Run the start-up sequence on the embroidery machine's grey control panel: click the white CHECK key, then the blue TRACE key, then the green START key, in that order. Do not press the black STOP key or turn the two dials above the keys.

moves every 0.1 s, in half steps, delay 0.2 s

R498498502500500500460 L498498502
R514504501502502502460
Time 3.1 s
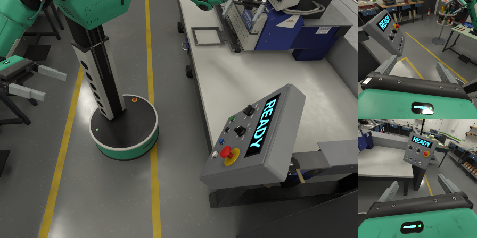C556 R424604345595531490502464407110e316649391 L560601438455541421418516555110e542633545

R538512499504506506460
R564522497509512509460
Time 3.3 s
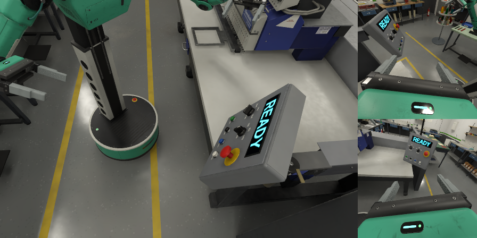C556 R424604345595531490502464407106e316649391 L560601438455541421418516555110e542633545

R584532495513516513460
R594536495513518515460
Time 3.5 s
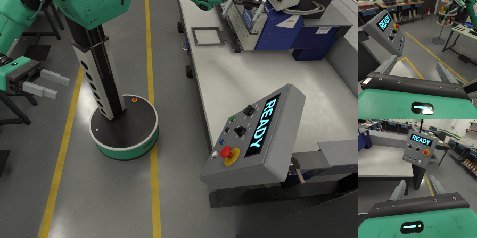C556 R430606344593534488500466406056e316647388 L560601438455541421418516555110e542633545

R596536494513518515474e537432409
R588534493513516515500e549438414
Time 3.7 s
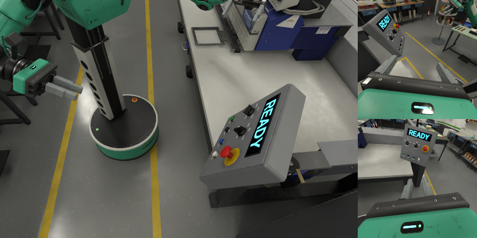C556 R437609344591538485497470405026e317641381 L560601438455541421418516555110e542633545

R578528494513516513500e554442421
R572526496511514511500e561452431 L498498504
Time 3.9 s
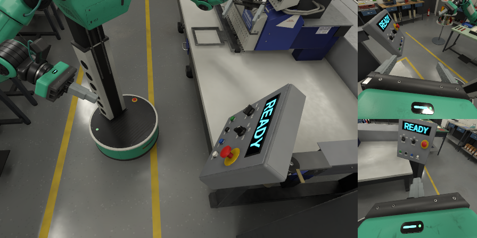C556 R450614343587545480491476403000e320634372 L560601438455541421418516555110e542633545

R572530494511514511500e584494447
R574530492513514511500
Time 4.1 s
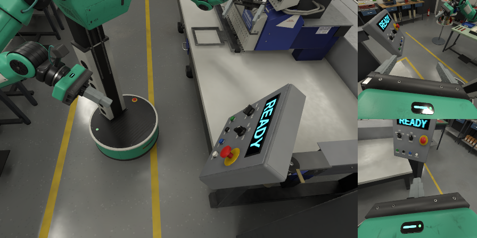C556 R459617342583551478487479403000e326628363 L560601438455541421418516555110e542633545

R582532493513516513500
R590534493513516515500
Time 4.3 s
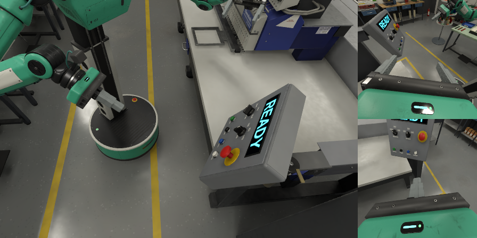C556 R467621341580555476483483403000e334626357 L560601438455541421418516555110e542633545

R594534495513518515500
R594536493513518515500
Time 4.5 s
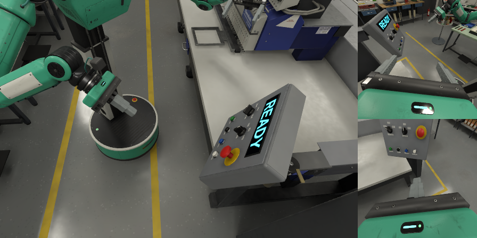C556 R473624340577559474479486403000e347632355 L560601438455541421418516555110e542633545

R592536493515518513500
R591536489515518513500
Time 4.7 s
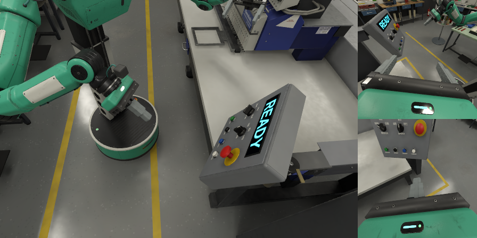C556 R487629339570566472472490405000e362636353 L560601438455541421418516555110e542633545

R589538487513518515500
R589538483513516515500
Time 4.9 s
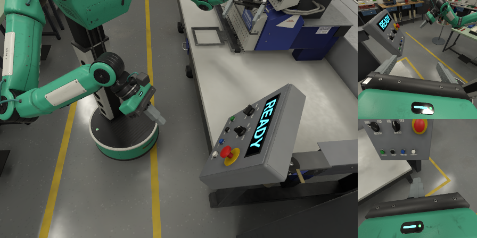C556 R497633338565571472466494406000e376638354 L560601438455541421418516555110e542633545

R585538481513516513500
R579536480511514511500
